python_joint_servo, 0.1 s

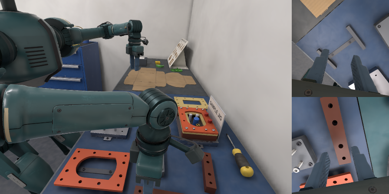R joints 92 49 -103 81 -87 79 -143, 527 -309 855, -1 0 -100, -8 -100 0, 38. L joints 100 65 -89 114 -82 97 -93, 408 287 977, 0 0 -100, 61 -79 0, 40. Torso joints 345. Base. Camera 522 -551 1202, -5 90 -43, 100 7 4
right.servo_j([1.598, 0.849, -1.796, 1.422, -1.520, 1.379, -2.493])
right.gripper.move(0.038)
left.servo_j([1.739, 1.126, -1.557, 1.981, -1.437, 1.692, -1.622])
left.gripper.move(0.040)
torso.move(0.345)
base.move(0.000, 0.000, 0.000)

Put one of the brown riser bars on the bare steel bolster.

right.servo_j([1.587, 0.857, -1.797, 1.430, -1.533, 1.357, -2.491])
